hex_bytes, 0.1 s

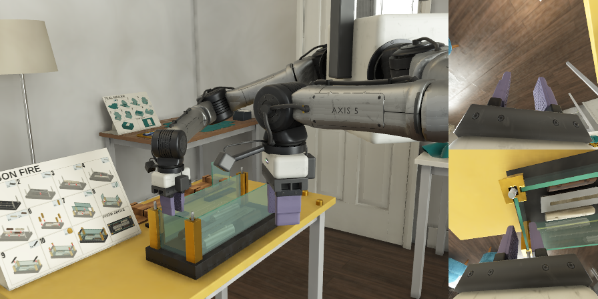R -145 400 1044, 0 100 0, 61 0 79, 24. L 91 260 653, 0 100 0, -11 0 99, 44. Base. Camera 1369, -1 23 97, 100 3 0

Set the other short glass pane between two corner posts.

7FA806769800800800BF6800800800800800800883800800800
